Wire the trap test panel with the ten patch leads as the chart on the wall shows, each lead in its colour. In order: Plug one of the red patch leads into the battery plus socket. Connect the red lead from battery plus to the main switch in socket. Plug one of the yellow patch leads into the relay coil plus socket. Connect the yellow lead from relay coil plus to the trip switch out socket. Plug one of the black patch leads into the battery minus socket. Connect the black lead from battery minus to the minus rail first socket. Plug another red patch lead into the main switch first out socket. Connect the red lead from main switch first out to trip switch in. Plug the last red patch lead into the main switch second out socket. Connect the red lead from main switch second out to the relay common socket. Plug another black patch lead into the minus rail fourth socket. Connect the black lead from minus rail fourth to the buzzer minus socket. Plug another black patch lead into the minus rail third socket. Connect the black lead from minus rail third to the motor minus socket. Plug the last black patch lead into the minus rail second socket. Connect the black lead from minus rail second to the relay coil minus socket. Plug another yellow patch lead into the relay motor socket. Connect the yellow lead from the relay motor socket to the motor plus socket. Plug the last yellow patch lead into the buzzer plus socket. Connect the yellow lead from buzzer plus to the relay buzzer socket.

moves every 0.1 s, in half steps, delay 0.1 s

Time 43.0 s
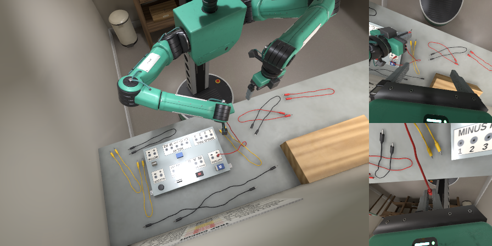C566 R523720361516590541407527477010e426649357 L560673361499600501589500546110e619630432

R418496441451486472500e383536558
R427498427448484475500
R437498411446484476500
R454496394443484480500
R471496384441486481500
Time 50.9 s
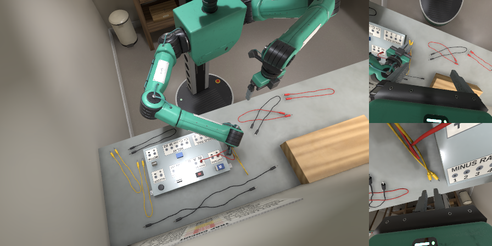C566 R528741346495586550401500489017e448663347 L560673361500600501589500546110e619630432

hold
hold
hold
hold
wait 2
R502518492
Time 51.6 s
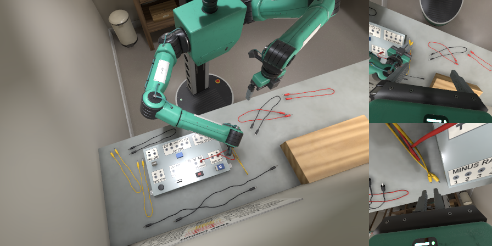C566 R528742346495587550401501489017e448662347 L560673361499600501589500546110e619630432

R502538482500498502500
R501548480
R502544484
R500534492
R500526500
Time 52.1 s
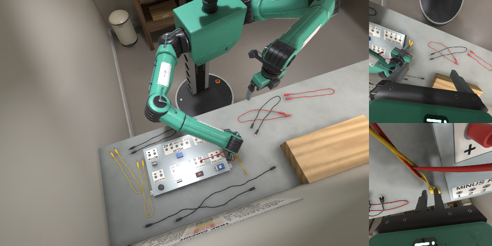C566 R529752341494586550401500488017e452668346 L560674360499600501589500546110e619630432

R500518502
R501512502500500500533
hold
hold
hold
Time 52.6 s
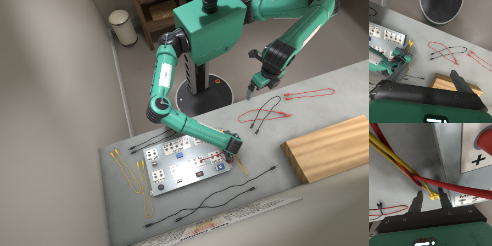C566 R529756341494587550401500488050e453671346 L560674361499600501589500546110e619630432

hold
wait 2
R500490502
R499480504500500500472
R497476512
R497478522
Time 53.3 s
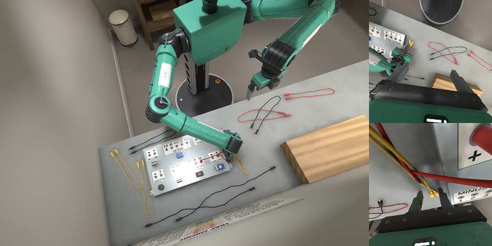C566 R528754341494587550401500488029e452670346 L560674361499600501589500546110e619630432

R498486526
R498492524
R498496516
hold
R500498502
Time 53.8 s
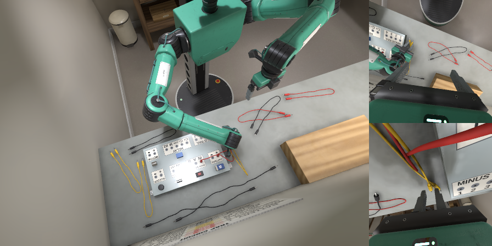C566 R528751346494587550401500488022e449667346 L560673361499600501589500546110e619630432

hold
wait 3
R501510504498500500496
R503522505
R503524503
R501522502
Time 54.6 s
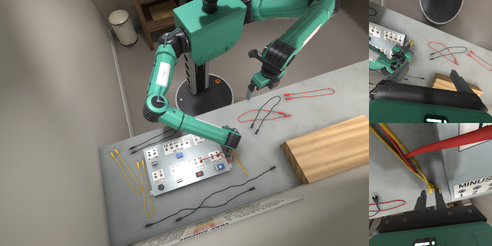C566 R528753346494587549401500488022e450668346 L560673361500600501589500546110e619630432

hold
hold
R501522506500500498481
hold
hold
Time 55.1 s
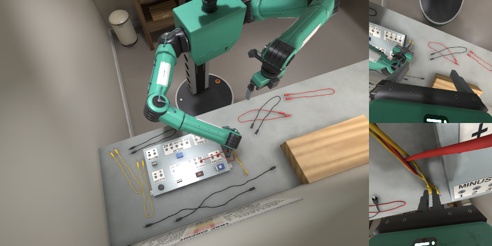C566 R528753346493587549401499488001e451669346 L559673361500600501589500546110e619630432

hold
R497522505
hold
hold
hold
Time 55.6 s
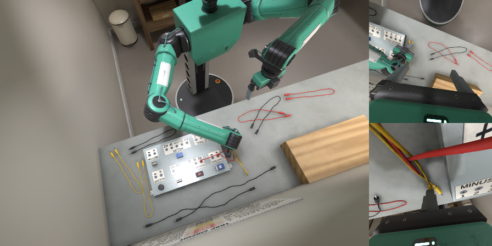C566 R529753346494587549401500488000e451669346 L560673361499600501589500546110e619630432

R500500500500500500500
hold
hold
hold
R499498504
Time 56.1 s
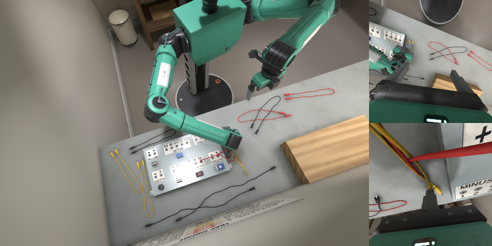C566 R529753345494587550401500488000e451669346 L560674360499600501589500546110e619630432

hold
R501498502
hold
hold
hold
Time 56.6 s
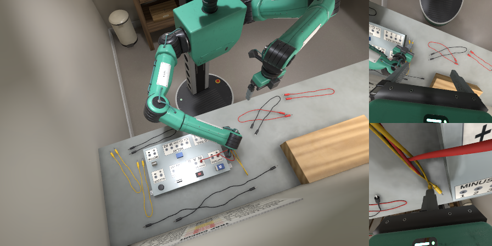C566 R529753346494587550401500488000e450669346 L560673361499600501589500546110e619630432

R500498502500500500522
hold
hold
hold
R501492504
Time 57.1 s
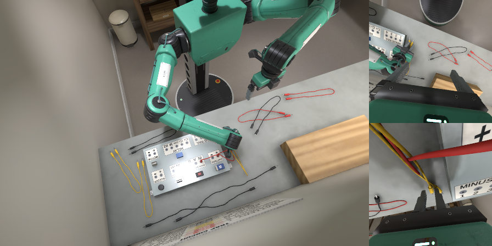C566 R529753345494587550401500488022e450669346 L560673361499600501589500546110e619630432

R501480504
R501462504
R499444504
R499440504
R499456504500498502500
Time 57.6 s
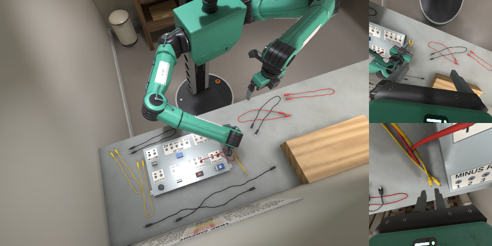C566 R528744346495587550401500488022e449665347 L560673361499600501589500546110e619630432

R501472502
hold
R501494502
hold
hold
hold
